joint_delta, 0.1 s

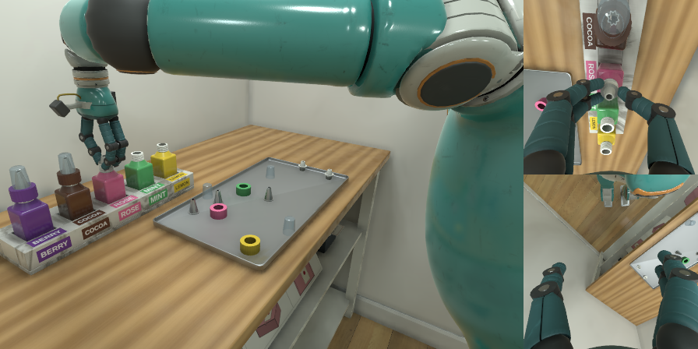R joints 111 53 -47 120 122 -108 11, 293 -84 1162, 0 0 -100, 0 100 0, 126, tips 0 -75 146, 12 74 147, -12 74 147. L joints 55 87 -43 61 -87 88 30, 446 632 928, 0 0 -100, 74 67 0, 18, tips 0 18 145, 12 -17 146, -12 -17 146. Torso joints 466. Base. Camera -246 528 1170, 87 -30 -39, -31 -95 3

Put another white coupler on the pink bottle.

L500499500499500500500499t500501500i500499500m500499500
